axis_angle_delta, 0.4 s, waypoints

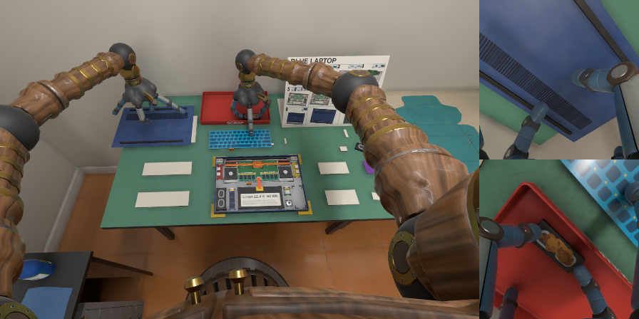R 826 -192 26, -2 -10 -100, 16 98 -10, 72, tips 0 -46 179, 115 0 177, 0 45 178, -115 0 177. L 854 258 78, 0 1 -100, -99 14 0, 54, tips 0 37 179, 146 0 157, 0 -37 178, -146 0 157. Base. Head -10 58. Camera 108 -11 817, 52 -9 -85, -17 -98 0

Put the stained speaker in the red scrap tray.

right position: 0.0 0.0 0.0; rotation: -0.37 -0.56 -0.74 0.1; gripper: 7.6; thumb: 0.0 -0.3 0.0; index: 0.0 0.0 0.0; middle: 0.0 0.3 0.0; ring: 0.0 0.0 0.0
left position: 0.0 0.0 0.0; rotation: 1.00 0.09 -0.02 0.1; gripper: 5.5; thumb: 0.0 0.0 0.0; index: 0.0 0.0 0.1; middle: 0.0 0.0 0.0; ring: 0.0 0.0 0.0
base: 0.0 0.0 0.0
